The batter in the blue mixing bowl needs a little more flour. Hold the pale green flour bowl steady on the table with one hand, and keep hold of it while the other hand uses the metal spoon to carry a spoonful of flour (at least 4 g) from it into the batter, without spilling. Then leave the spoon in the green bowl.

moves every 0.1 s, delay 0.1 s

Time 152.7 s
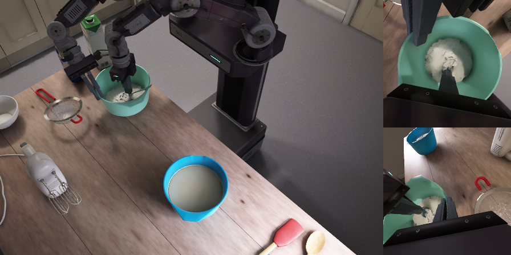C554 R417738456544576452417514446006e436661521 L440744471501600500529500596000e496648480

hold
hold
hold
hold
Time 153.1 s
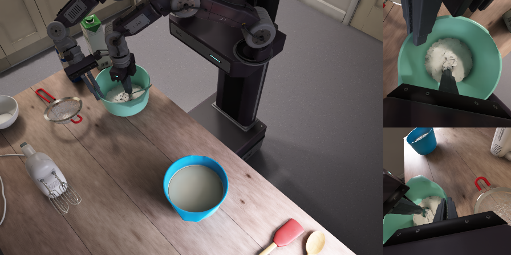C554 R417738456544576452417514446006e436661521 L440744471501600500529500596000e496648480

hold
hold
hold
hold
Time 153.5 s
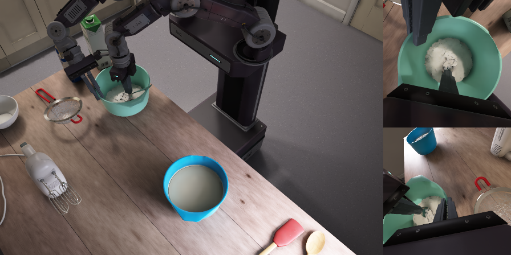C554 R417738456544576452417514446005e436661521 L440744471501600500529500596000e496648480

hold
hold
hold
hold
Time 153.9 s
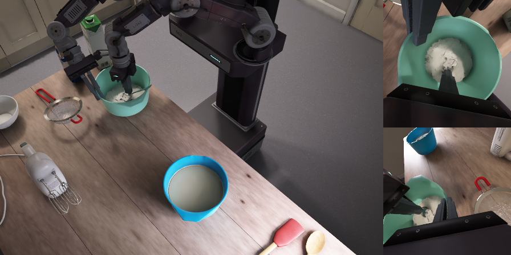C554 R417738456544576452417514446006e436661521 L440744471501600500529500596000e496648480

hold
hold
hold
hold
